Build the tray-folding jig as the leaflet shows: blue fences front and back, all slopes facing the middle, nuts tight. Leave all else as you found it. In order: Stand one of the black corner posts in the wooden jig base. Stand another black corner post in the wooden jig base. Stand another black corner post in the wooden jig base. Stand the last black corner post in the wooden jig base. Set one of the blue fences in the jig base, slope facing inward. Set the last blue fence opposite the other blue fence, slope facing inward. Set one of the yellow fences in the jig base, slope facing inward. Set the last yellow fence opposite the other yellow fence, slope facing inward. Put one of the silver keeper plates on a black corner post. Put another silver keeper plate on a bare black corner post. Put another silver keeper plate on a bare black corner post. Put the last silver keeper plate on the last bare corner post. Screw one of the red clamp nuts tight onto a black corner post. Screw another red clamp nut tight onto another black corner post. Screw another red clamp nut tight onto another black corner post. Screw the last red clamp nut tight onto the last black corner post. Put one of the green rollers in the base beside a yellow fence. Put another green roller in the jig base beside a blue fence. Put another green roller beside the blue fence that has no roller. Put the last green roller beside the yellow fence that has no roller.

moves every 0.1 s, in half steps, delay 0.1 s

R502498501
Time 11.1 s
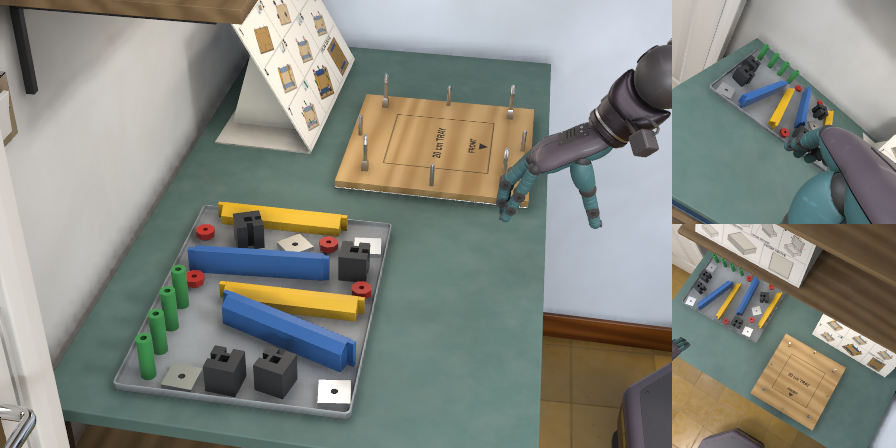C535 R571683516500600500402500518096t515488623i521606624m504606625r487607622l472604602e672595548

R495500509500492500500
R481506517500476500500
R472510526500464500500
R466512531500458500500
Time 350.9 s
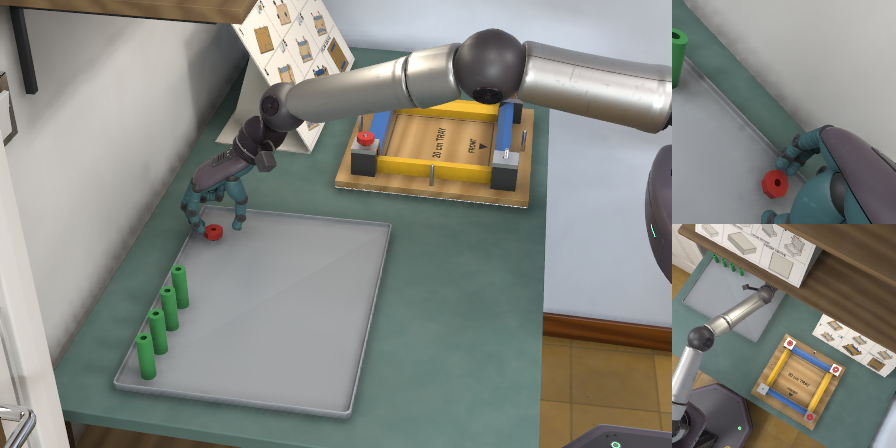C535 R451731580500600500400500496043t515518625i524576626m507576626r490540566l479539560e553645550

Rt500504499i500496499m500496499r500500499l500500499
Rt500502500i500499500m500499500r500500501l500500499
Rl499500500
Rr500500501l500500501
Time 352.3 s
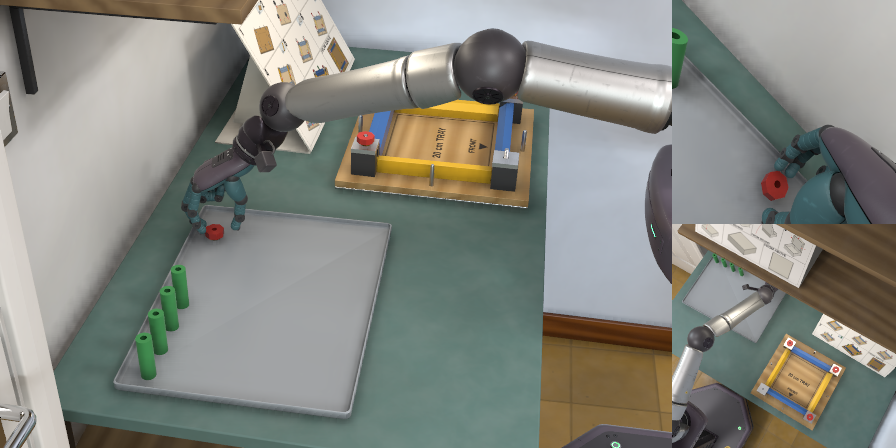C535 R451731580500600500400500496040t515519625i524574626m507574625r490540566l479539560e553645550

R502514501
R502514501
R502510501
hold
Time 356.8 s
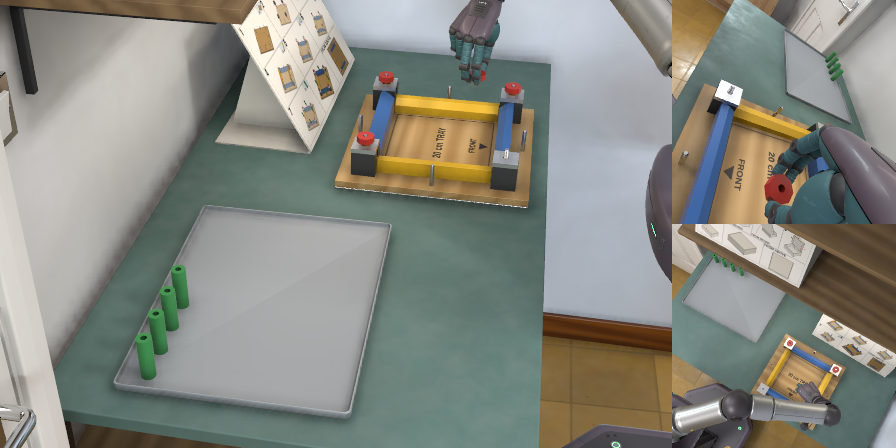C535 R569702663499600500449499414023t515527624i523565625m506565625r490543556l478542551e597618608

R604518568501476498500
R587530555501480498500
R556528534501486498500
hold
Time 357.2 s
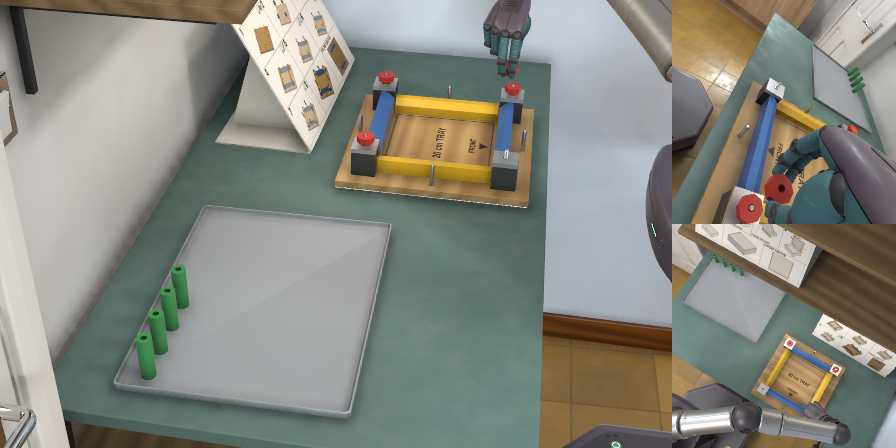C535 R585705675500600500461500408023t515527624i523565625m506565625r490543556l478542551e604629618

R509504503
hold
hold
hold
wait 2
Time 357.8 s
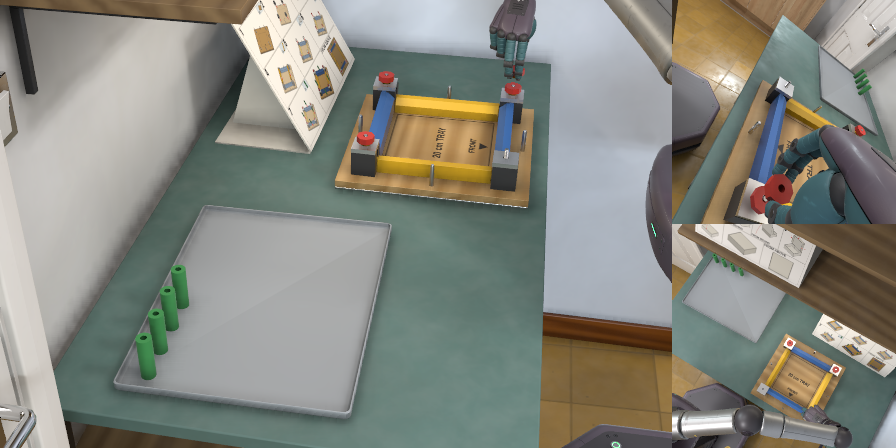C535 R587706676500600500463500407023t515527624i523565625m506565625r490543556l478542551e606632620

R499498496
hold
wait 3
B500506500
B501518500
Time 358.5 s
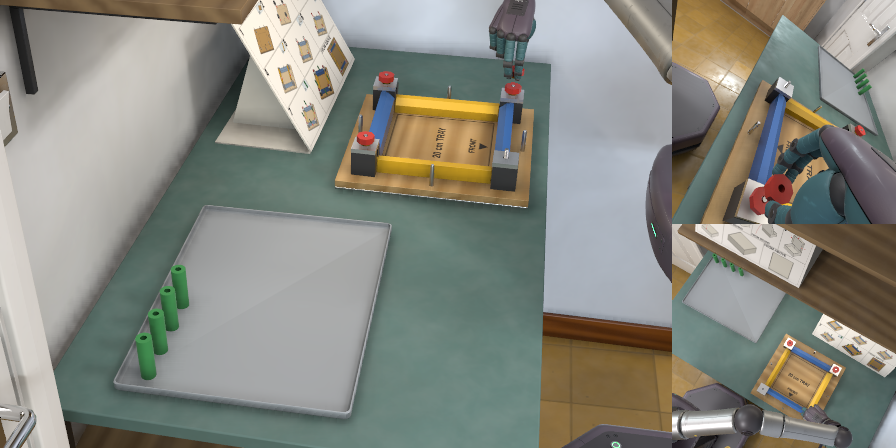C535 R587706676500600500463500407023t515527624i523565625m506565625r490543556l478542551e606632619

B501533500
B501545500
B502553500
B502559500
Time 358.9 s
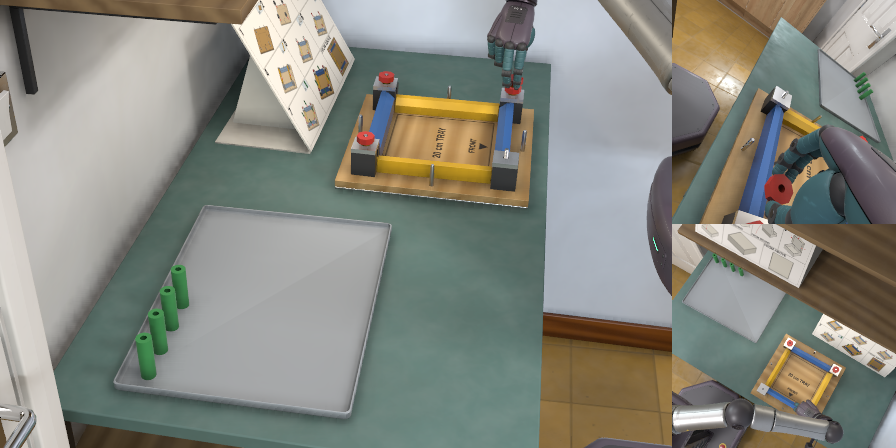C535 R585707667500600500463500407023t515527624i523565625m506565625r490543556l478542551e603631607

B502562500
B502562499
B502558499
B502553500
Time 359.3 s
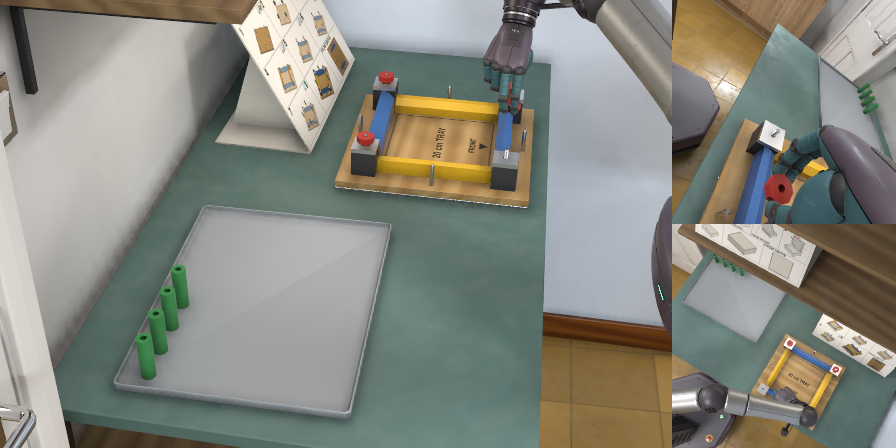C535 R579706638500600500463500407023t515527624i523565625m506565625r490543556l478542551e598631581

B502544500
B501534500
B500521500
B500508500
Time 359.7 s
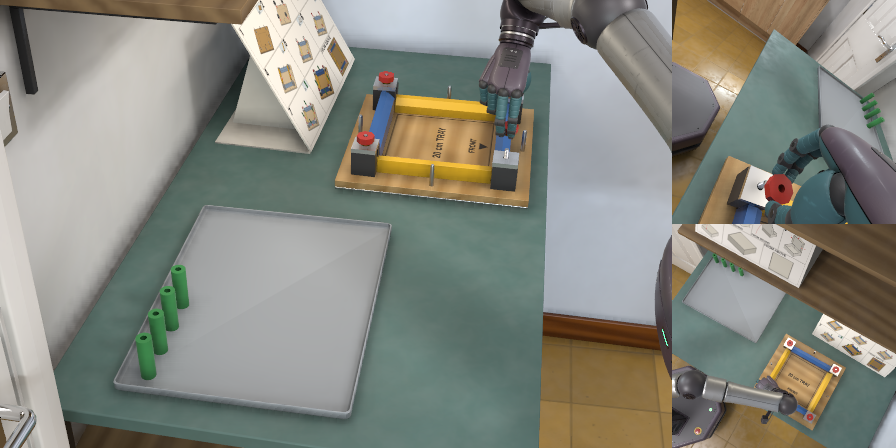C535 R575706618500600500463500407023t515527624i523565625m506565625r490543556l478542551e594632562

hold
hold
hold
hold
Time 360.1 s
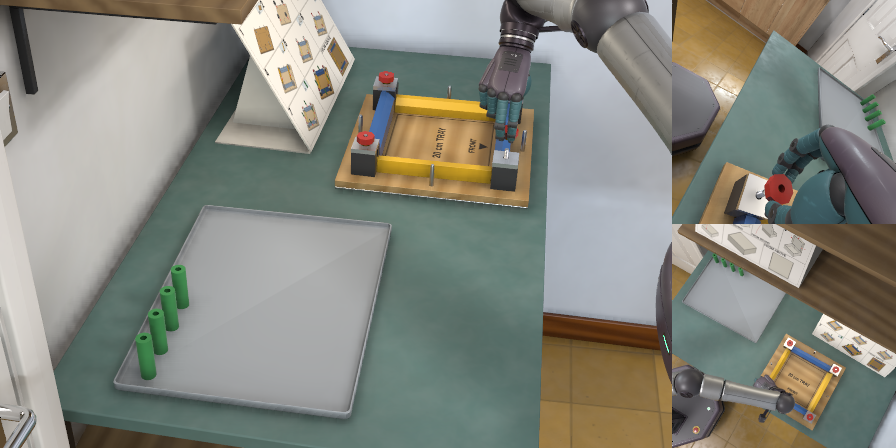C535 R575707617500600500463500407023t515527624i523565625m506565625r490543556l478542551e593632560

hold
hold
hold
R501510496
